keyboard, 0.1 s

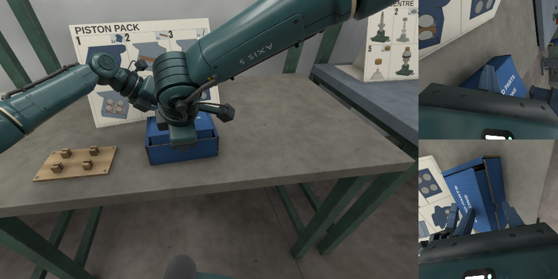R -65 292 359, -10 86 49, 17 50 -85, 60. L -99 304 489, 72 66 18, 66 -58 -49, 0. Base. Head -7 40. Camera 1193, 0 65 76, 100 0 0

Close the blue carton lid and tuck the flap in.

R> f5 s1 L> z2
